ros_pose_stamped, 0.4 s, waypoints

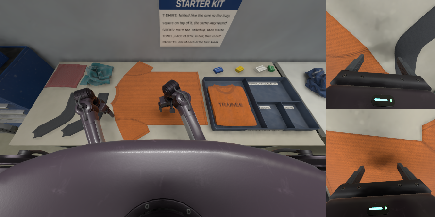R 435 -37 87, 0 0 -100, -19 98 0, 97. L 412 381 64, 0 0 -100, 29 96 0, 97. Base. Head 0 63. Camera 118 1 716, 45 0 -89, 0 -100 0
right_pose: {position: {x: 0.4354, y: -0.0366, z: 0.0871}, orientation: {x: 0.093, y: -0.996, z: 0.002, w: 0.002}}
right_gripper: {position: 0.0970}
left_pose: {position: {x: 0.4118, y: 0.3805, z: 0.0639}, orientation: {x: 0.149, y: 0.989, z: -0.002, w: 0.001}}
left_gripper: {position: 0.0970}
base: {forward: 0.0000, left: 0.0000, turn_left: 0.000}
head: {pan: -0.001, tilt: 1.100}

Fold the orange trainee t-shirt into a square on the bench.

right_pose: {position: {x: 0.4353, y: -0.0368, z: 0.0541}, orientation: {x: 0.093, y: -0.996, z: 0.002, w: 0.002}}
left_pose: {position: {x: 0.4116, y: 0.3804, z: 0.0304}, orientation: {x: 0.149, y: 0.989, z: -0.002, w: 0.002}}
head: {pan: 0.001, tilt: 1.099}
